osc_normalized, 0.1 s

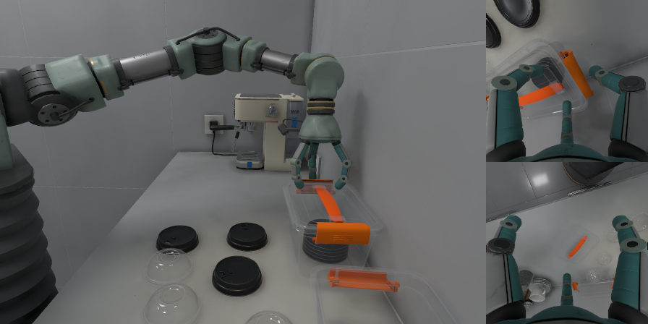R 452 17 1153, 0 0 -100, 0 100 0, 142, tips 0 -82 147, 71 41 147, -71 41 147. L 434 647 1028, 12 -11 -99, -70 70 -16, 79, tips 0 47 146, 42 -24 146, -41 -24 146. Camera 778 83 1275, -69 66 -31, 69 73 1

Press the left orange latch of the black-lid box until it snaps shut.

[-0.003, -0.005, 0.001, 0.000, 0.000, 0.000, -1.00, 0.000, 0.000, 0.000, 0.000, 0.000, 0.000, 0.000, 0.000, 0.000, -0.003, -0.005, -0.009, 0.000, 0.000, 0.000, 0.14, 0.000, -0.007, 0.000, -0.007, -0.002, -0.003, 0.000, 0.000, 0.000]
